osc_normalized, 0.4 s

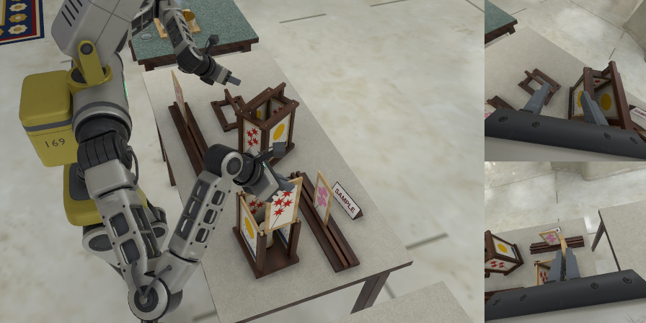R 428 -316 1113, 72 10 -68, 13 -99 0, 5. L 431 227 1028, 65 35 -68, 48 -88 0, 60. Base. Camera 162 -877 1860, 18 65 -74, 96 -27 0

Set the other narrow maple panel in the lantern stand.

[0.000, 0.000, -0.056, 0.000, 0.000, 0.000, 1.00, 0.000, 0.000, 0.000, 0.000, 0.000, 0.000, -0.10, 0.000, 0.000, 0.000]
